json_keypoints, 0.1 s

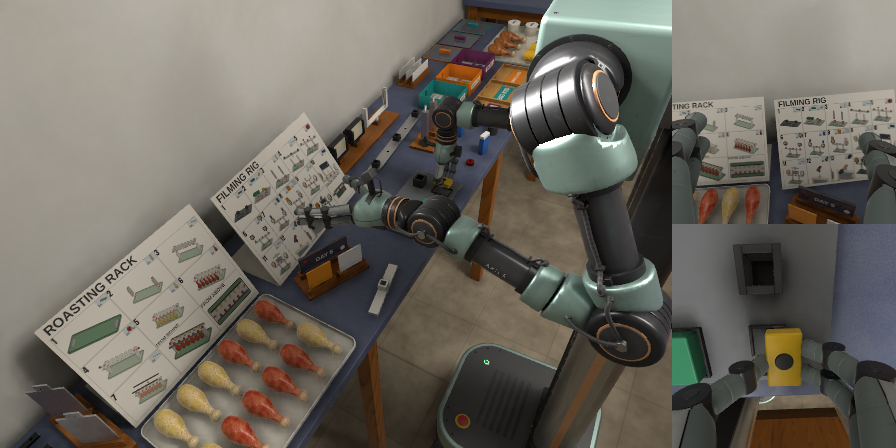R 400 -287 49, 0 -1 -100, -4 -100 1, 24, tips 0 -21 145, 12 21 146, -12 20 146. L 453 239 383, 98 -7 -18, -9 -99 -11, 126, tips 0 75 145, 12 -74 147, -12 -74 147. Base. Camera 16 807 1000, 43 -58 -69, -85 -51 -11
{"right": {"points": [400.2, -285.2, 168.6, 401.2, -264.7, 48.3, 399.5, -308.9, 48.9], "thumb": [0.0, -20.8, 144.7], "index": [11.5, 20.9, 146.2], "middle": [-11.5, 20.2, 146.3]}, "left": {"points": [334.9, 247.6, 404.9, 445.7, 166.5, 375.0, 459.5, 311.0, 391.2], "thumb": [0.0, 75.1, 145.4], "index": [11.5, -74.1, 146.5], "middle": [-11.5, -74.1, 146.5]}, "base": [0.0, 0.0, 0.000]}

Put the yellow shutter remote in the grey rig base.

{"right": {"points": [397.1, -270.2, 165.8, 398.4, -257.2, 45.7, 397.5, -286.6, 46.1], "thumb": [0.0, -1.8, 136.8], "index": [11.5, 5.2, 141.2], "middle": [-11.5, 3.4, 140.1]}, "left": {"points": [335.0, 247.0, 405.1, 445.7, 165.9, 375.0, 459.6, 310.4, 391.5]}}
